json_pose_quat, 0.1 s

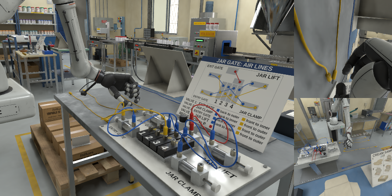R 639 -27 42, 22 -79 -58, 96 27 1, 11, tips 25 43 155, 25 90 157, 9 61 105, -14 57 93, -31 56 84. Base. Camera -2 -849 390, 63 72 -29, 76 -65 2
{"arm": {"position": [0.639, -0.027, 0.042], "rotation": [0.369, 0.537, 0.707, -0.276], "gripper": 0.011, "thumb": [0.025, 0.043, 0.155], "index": [0.025, 0.090, 0.157], "middle": [0.009, 0.061, 0.105], "ring": [-0.014, 0.057, 0.093], "little": [-0.031, 0.056, 0.084]}, "base": [0.000, 0.000, 0.000]}

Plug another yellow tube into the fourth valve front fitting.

{"arm": {"position": [0.640, -0.029, 0.031], "rotation": [0.377, 0.514, 0.723, -0.267], "little": [-0.030, 0.055, 0.084]}}
